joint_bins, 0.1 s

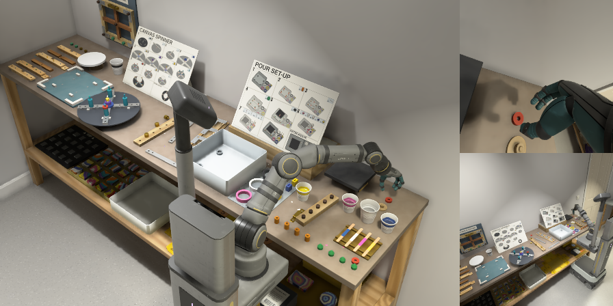R joints -8 45 -52 66 34 47 -1, 604 -237 916, -1 0 -100, 78 -62 -1, 35, tips 13 15 104, 20 63 105, 5 63 105. Torso joints 417. Base. Camera -923 -790 2248, 59 53 -61, 66 -75 -1

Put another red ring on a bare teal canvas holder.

129 129 130 129 129 126 127 111 128 128 128 128 128 128 128 128 128 128 128 128 128
